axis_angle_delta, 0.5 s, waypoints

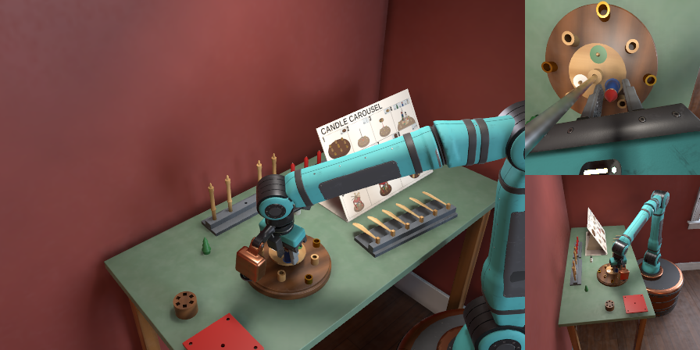R 492 363 73, 3 -21 -98, -99 -15 0, 34. Camera -178 1022 961, 63 -55 -56, -68 -74 -4

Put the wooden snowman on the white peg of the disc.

position: 1.0 0.2 7.6; rotation: -0.26 0.13 -0.96 0.5
